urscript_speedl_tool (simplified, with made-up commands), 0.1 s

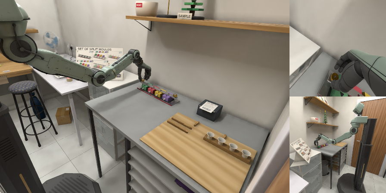R 7 512 1256, 0 100 0, 73 0 68, 38, tips 19 26 149, 31 83 150, 8 84 150, -13 48 79. Base. Camera 594, 2 48 88, 100 -3 0

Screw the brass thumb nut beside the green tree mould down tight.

speedl(in_tool([0.031, 0.015, 0.010, 0.00, 0.00, 0.00]), a=5)
rq_move(204)
set_thumb([0.009, 0.004, 0.000])
set_index([0.000, 0.000, 0.000])
set_middle([0.000, 0.000, 0.000])
set_ring([0.000, 0.000, 0.000])
set_base([0.000, 0.000, 0.00])
